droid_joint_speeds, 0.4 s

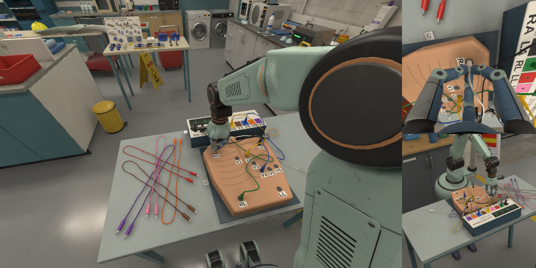R joints -5 10 105 -1 55 44, 431 40 99, 0 0 -100, 79 -61 0, 2, tips 0 -11 146, 8 7 146, -5 2 145. Torso joints 186. Base. Head -13 46. Camera 56 192 587, 68 -16 -72, -22 -97 0

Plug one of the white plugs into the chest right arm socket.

[0.00, 0.00, 0.00, 0.00, 0.00, 0.00, 0.85, 0.000, -0.013, 0.003, 0.016, 0.008, 0.004, -0.018, 0.011, 0.002, 0.000, 0.000, 0.000, 0.000, 0.00, 0.00]
